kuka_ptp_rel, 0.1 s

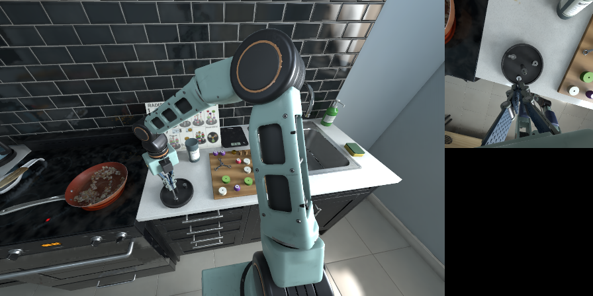R joints 2 32 50 108 -30 54 29, 399 277 136, 0 1 -100, 53 -84 -1, 4. Torso joints 442. Base. Camera 3 123 670, 74 -11 -67, -14 -99 0

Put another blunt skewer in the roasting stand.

PTP_REL {A1 0.04, A2 -0.06, A3 0.05, A4 -0.01, A5 0.09, A6 0.04, A7 -0.03}
GRIP(15.6)
